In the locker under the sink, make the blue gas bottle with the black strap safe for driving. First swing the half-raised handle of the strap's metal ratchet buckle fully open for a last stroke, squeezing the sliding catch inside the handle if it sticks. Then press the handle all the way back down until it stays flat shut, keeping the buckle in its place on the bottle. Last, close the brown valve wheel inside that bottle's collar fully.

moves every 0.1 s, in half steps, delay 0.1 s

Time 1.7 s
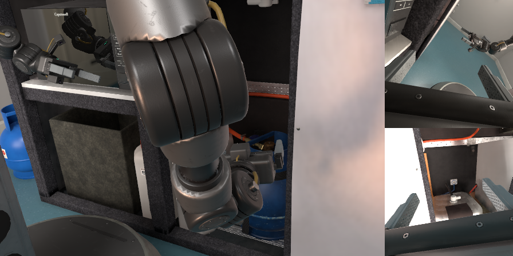C525 R525595426528508596405516526110e496528334 L421572507588520457467460415110e313513517

R500546500e500546500 Le480524506
R500548500e500548502 Le481524504
R500550500e499548504 Le483524504
R500550500e497548503 Le485524505
R500550500e497548503 Le485524505
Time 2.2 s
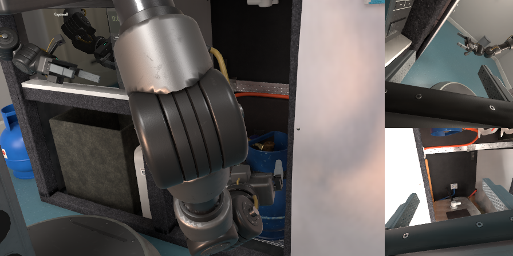C525 R525607426528508596405516526110e496539334 L421572507588520457467460415110e309519518

R500550500e500548502 Le485524505
R500550500e500548502 Le485526505
R500548500e500548500 Le485526503
R500546500e500546498 Le487526503
R500546500e500546498 Le487526503
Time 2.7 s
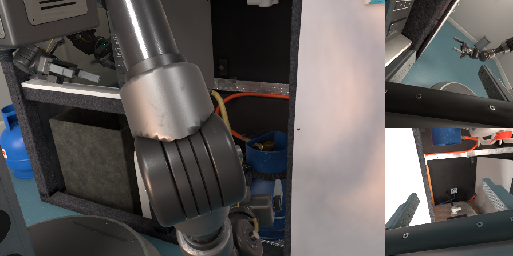C525 R525620427528508596405516526110e495551335 L421572507588520457467460415110e305525519

R500546498e500546498 Le487526503
R500544500e500546498 Le489526504
R500544500e502544498 Le489526504
R500542500e502544498 Le489524504
R500540500e503542497 Le491524504
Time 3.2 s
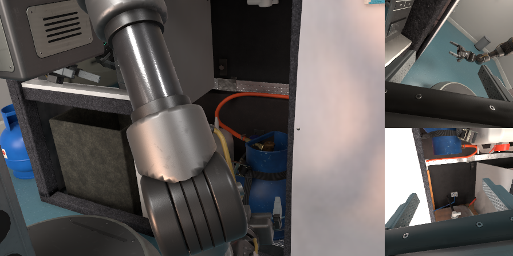C525 R525631427528508596405516526110e495563335 L421572507588520457467460415110e302531520

R500538500e503542495 Le491526504
R500536500e503538495 L500500500e491524504
R500532500e500534498 Le493522503
R500530500e500530500 Le495518503
R500526500e500526500 Le496514501
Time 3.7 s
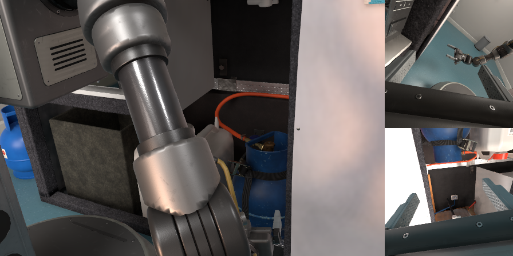C525 R525640426528508596405516526110e496573334 L421571507588520457467460415110e300537521

R500524500e500522500 L500502500e496512501
R500518500e500518500 Le498512502
R500516500e500516500
R500512500e500512500
R500508500
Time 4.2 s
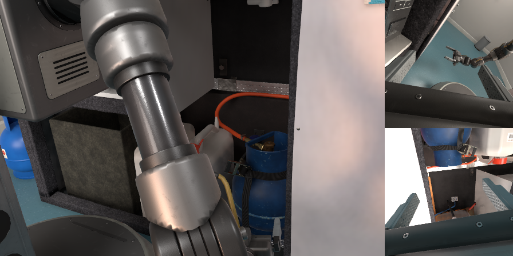C525 R525645426528508596405516526110e496578334 L421572507588520457467460415110e299541521

R500504500
hold
hold
R490498508499500516470 L500502500
R480496518497498532500
R474494525495498540500
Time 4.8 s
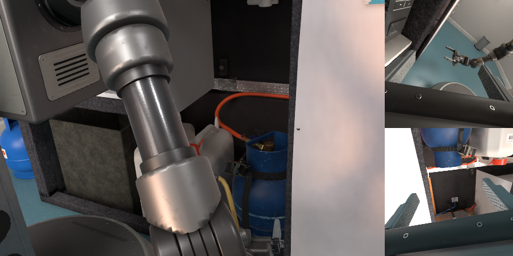C525 R525645427528509596404513526109e496578334 L421572507588520457467460415110e299541521

R474494525495502542500
R474494527492506543500
R473494529490508545500
R474494533490510547500
R476496534490512547500
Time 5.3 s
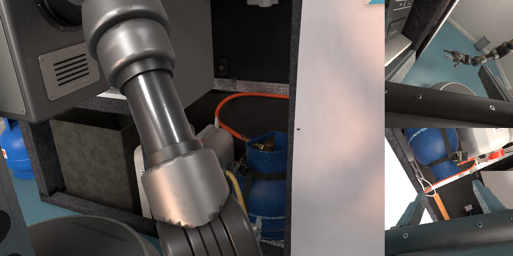C525 R518643434524525594408476530080e500574330 L421572507588520457467460415110e299541521

R476494536490516547500
R478494536488520546500
R477494538488524546500
R479496540488528546500
R480496543489532549500
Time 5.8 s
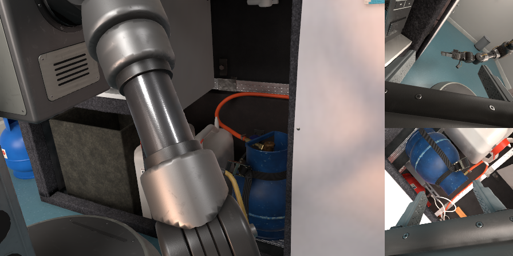C525 R512642443525544586430446548080e497577332 L421572507588520457467460415110e299541521

R484496544490534547500
R488496544492536547500
R490496547492538547500
R491496549492542547500
R492498547492542545500
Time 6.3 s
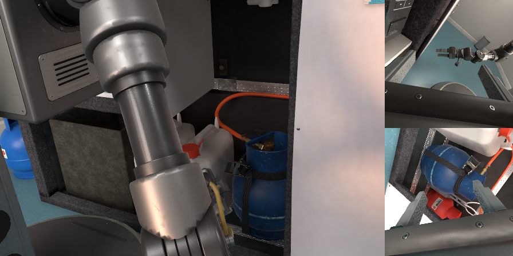C525 R509641455528561574475430567080e490586342 L421572507588520457467460415110e299541521

R496498548494546546500
R497498549496548544500
R499500549496550544500
R501500549496550544500
R506500548497552542500e458536587
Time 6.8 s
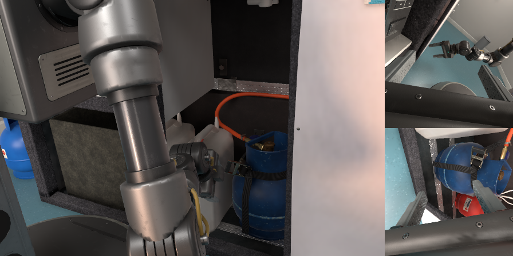C525 R508641466529574561525433570080e484594355 L421572507588520457467460415110e299541521

R506502546497554542500e451534592
R507504544497554540500e448528595
R509502545498554538500
R509502543498554538500
R511502541498554536500
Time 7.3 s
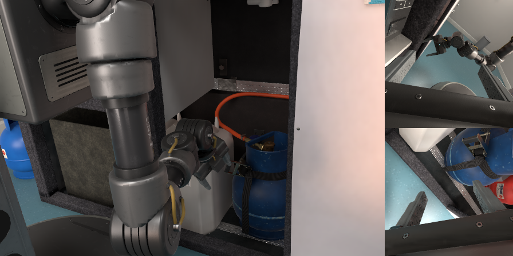C525 R510641478525586546577454544080e471602382 L421572507588520457467460415110e299541521

R512502539498556536500
R514502540497556534500
R512502538497556534500
R511504533497554532500
R512504531497556532500
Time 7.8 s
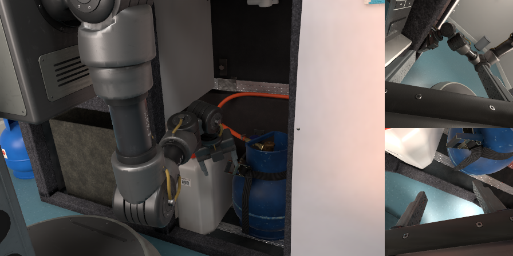C525 R512642488516593534598483502080e471602403 L421572507588520457467460415110e299541521

R512502529496554530500
R512502527496554528500
R509502524496554528500
R507502524496554526500
R508502520495552523500
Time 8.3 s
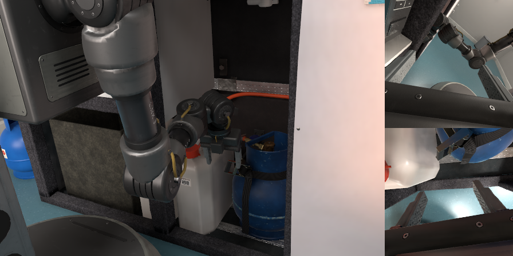C525 R515643495506596526590507456080e474599418 L421572507588520457467460415110e299541521

R508502518495552523500
R505500513495550521500
R502500509497532514500
R502500502499514506500
hold
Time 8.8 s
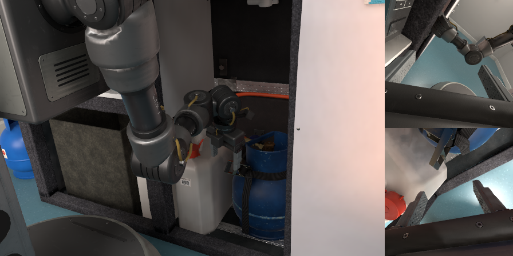C525 R516643498499597522566517427080e476596425 L421572507588520457467460415110e299541521

hold
R509506516498502500464
R518512531498506500500
R521520544498508500500
R519524543498508500500
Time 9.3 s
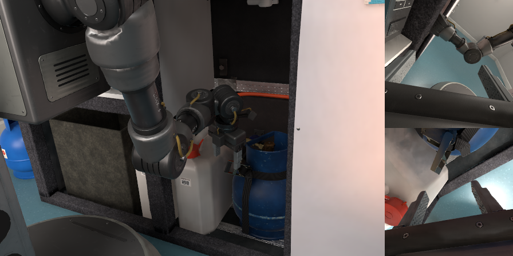C525 R518645502499598521563517424060e476593432 L421572507588520457467460415110e299541521

R517524536498508498500
R512522529498508498500
R507514516
hold
hold
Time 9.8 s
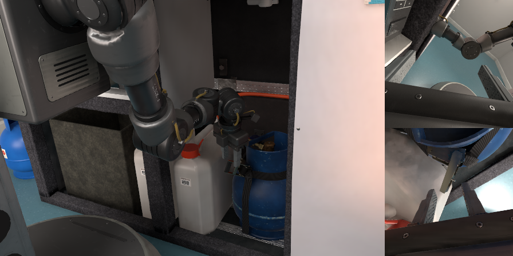C525 R521650509501598520559515421044e476589439 L421572507588520457467460415110e299541521

hold
R502514502502500502497e501500496
R501528506502500502497e500500498
R500536508e502500500
R498534508e502500502
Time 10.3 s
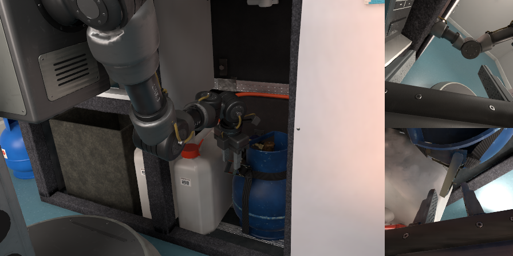C525 R521654510500598520559516421041e477589439 L421572507588520457467460415110e299541521

R501526506e503498503
R501518504
R500510502
hold
hold
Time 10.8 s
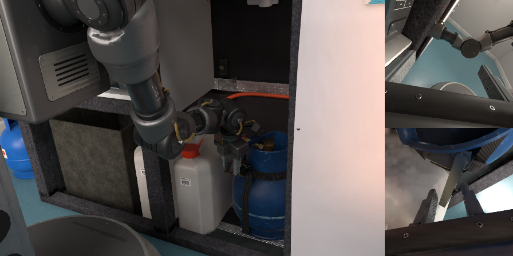C525 R521659511500598521559517421041e477589440 L421572507588520457467460415110e299541521

R500498500500500500460
hold
hold
R502500500
hold
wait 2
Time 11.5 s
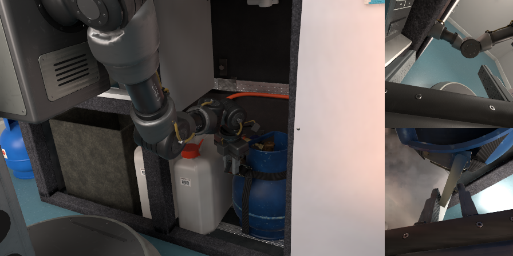C525 R521659511500598520559516421025e477589440 L421572507588520457467460415110e299541521

R503500505502498500500
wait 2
Re508506490
R503500503502496500500
R503500497508484502500
R504500491514472503500
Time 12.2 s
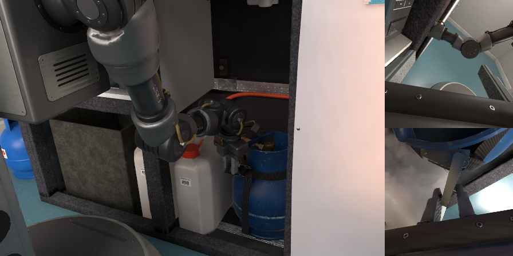C525 R521659511500598520559516421025e478590438 L421572507588520457467460415110e299541521

R505500487516464503500
R507500487516462503500
R507500487516462503500e502504490
R509500488515462505500e508502493
R509502488515462505500e512498501
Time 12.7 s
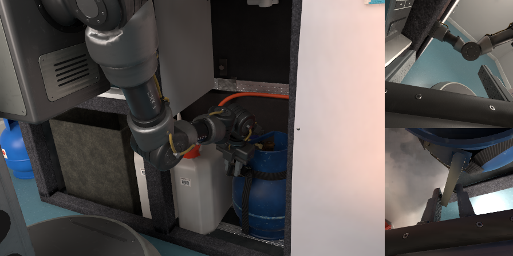C525 R522659507491595530578525442025e476592434 L421572507588520457467460415110e299541521

R511502488515464505500
R510502490515462505500
R510502490515462505500
R512504490515462505500
R514504491515462507500
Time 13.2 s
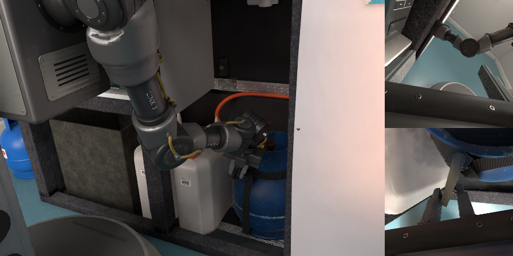C525 R525659504479591536591532473025e480591435 L421572507588520457467460415110e299541521

R514506491515462507500
R514506493513466507500
R509504496509478506500
hold
hold
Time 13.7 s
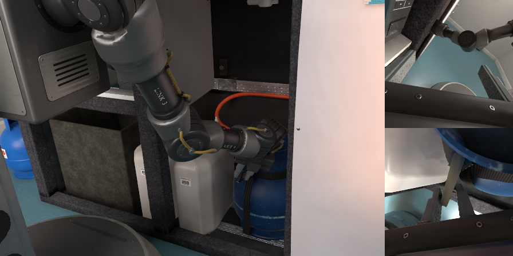C525 R528660502466586538593536503025e490588437 L421572507588520457467460415110e299541521

hold
R500502502499498504510
R500502502499498504506
hold
hold
R502500498498508500500
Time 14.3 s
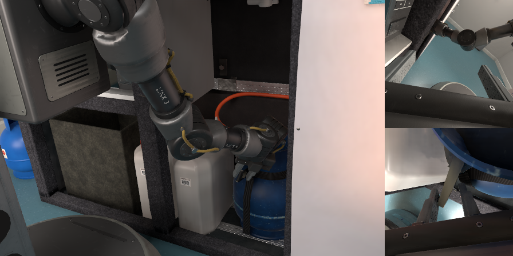C525 R528660502464586538593537504031e491588438 L421572507588520457467460415110e299541521

R507500495495518497500
R508498492491528494500
R508496492490532492500
R506496493488532491496
R506496493488532491500
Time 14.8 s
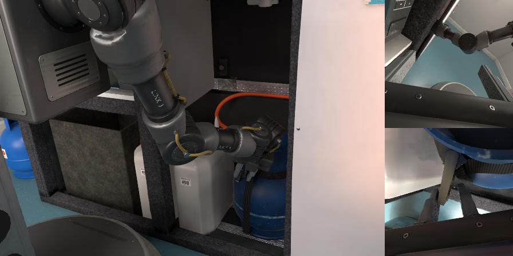C525 R529660501475589538593533485032e483591435 L421572507588520457467460415110e299541521

R506496493489532494491
R506496491489532494500
R506496493491524494500
R503498495495514495500
hold
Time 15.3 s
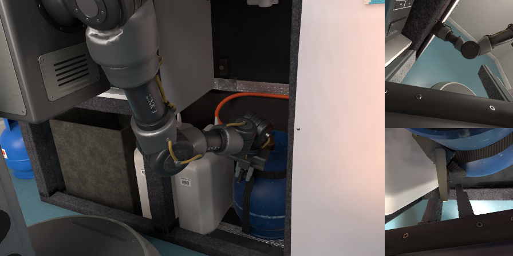C525 R529659500488593534589526462023e479594431 L421572507588520457467460415110e299541521

hold
R504500499500500500477
hold
R502500498
hold
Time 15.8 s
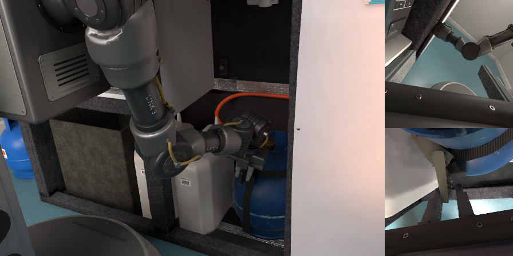C525 R529659500489593534588525460016e478594430 L421572507588520457467460415110e299541521

hold
hold
hold
hold
R511500498505488503500
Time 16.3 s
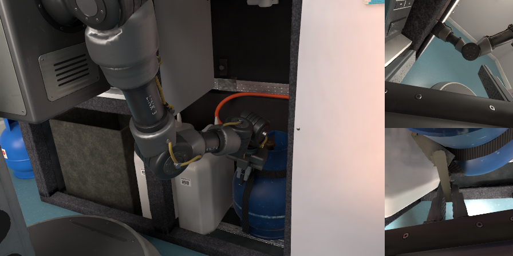C525 R529659499491594533589523460012e478594429 L421572507588520457467460415110e299541521

R517502496509476504500
R521504496511468505500
R521504498511468505500
R514502501509474506500
R510500502507484506500
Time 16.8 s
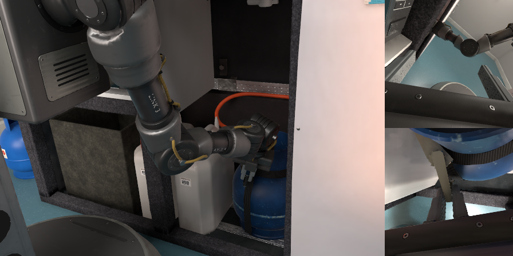C525 R532660498483592536595525479012e483593432 L421572507588520457467460415110e299541521

R505500503503492505500
hold
hold
hold
R503500503
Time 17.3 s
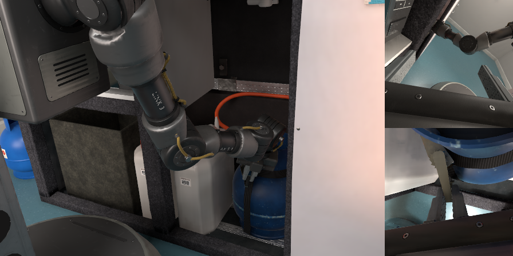C525 R533660498479591536596527488012e486591433 L421572507588520457467460415110e299541521

hold
hold
hold
hold
hold
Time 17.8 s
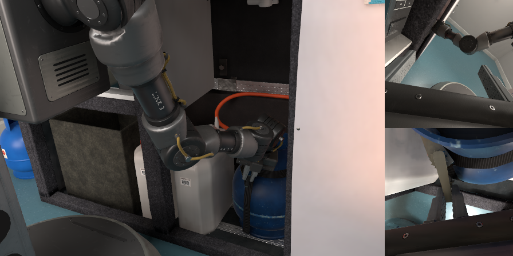C525 R533660498479591536595527488012e486591433 L421572507588520457467460415110e299541521

hold
hold
hold
hold
hold
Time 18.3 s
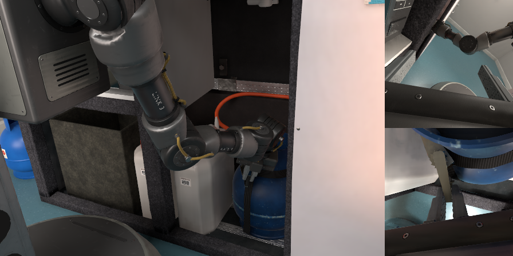C525 R533660498479591536596527488012e486591433 L421572507588520457467460415110e299541521

hold
hold
hold
hold
hold
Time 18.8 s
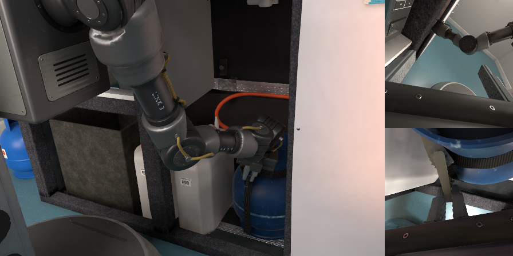C525 R533660498479591536596527488012e486591433 L421572507588520457467460415110e299541521

R507500504503496503500
R510502502505490503500
R510502502505490503500
hold
R506500501500510500500
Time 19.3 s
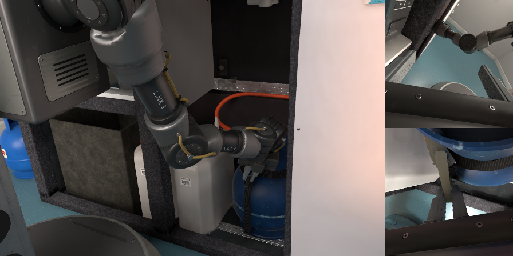C525 R533660498476590537596528494012e488591434 L421572507588520457467460415110e299541521

R500498502496522501500
R495498503492532500500
R489496504489534502500
R485494505489536502500
R482494506489536502500
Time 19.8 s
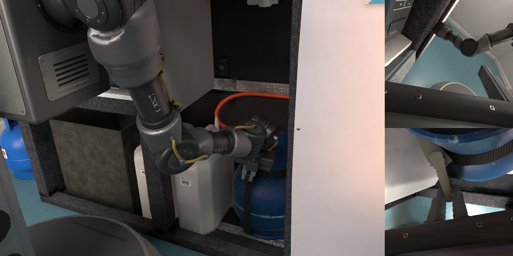C525 R532660499485592536593525474012e482593432 L421572507588520456467460415110e299541521

R482494506491536502500
R482494508492534500500
R484496509494532501500
R486496507496528501500
R492496507498518502500
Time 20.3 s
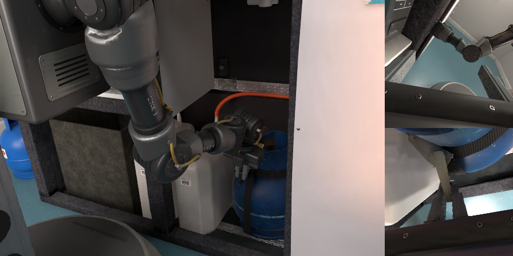C525 R527658500497595530580520444011e477595427 L421572507588520457467460415110e299541521

R497498503e510502492
R500498502502502502500e517504487
R500498502503502503510e517504487
R492496507505510503509e504504493
R483494513509518506500e487502495
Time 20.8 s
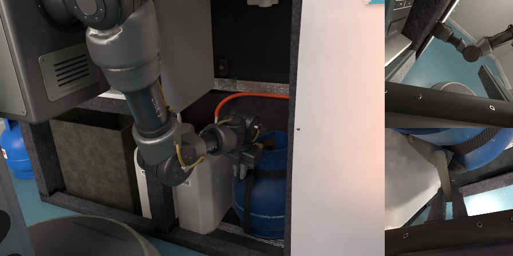C525 R527658501498596529577520439012e480596424 L421572507588520457467460415110e299541521

R473492519511526506500e470502497
R469496520511530506500
R468494524511530506500
R467492528511530506500
R470492532511530506500e477502501
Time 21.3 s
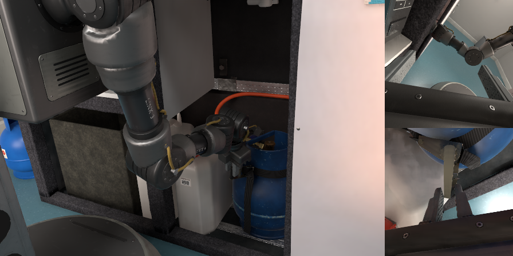C525 R521657505501593537561528426020e474597423 L421572507588520457467460415110e299541521

R477494538509530504500e491500502
R489496543509530504500e505498507
R494498546509530504500e512494513
R502500548511530505500e517494516
R506504546511528505500e518492520
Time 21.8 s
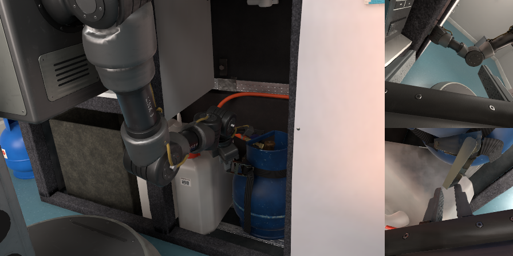C525 R517656515508590543539537416020e473596425 L421572507588520457467460415110e299541521

R511506541507518504500
R514504538
R516506530
R515506524
R516506520
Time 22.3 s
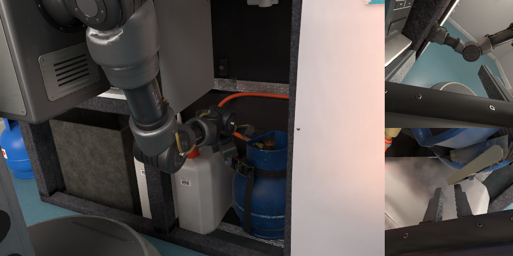C525 R520657525511588546529541414020e478593433 L421572507588520457467460415110e299541521

R515506516
R514506511
R510506508
hold
R500500500
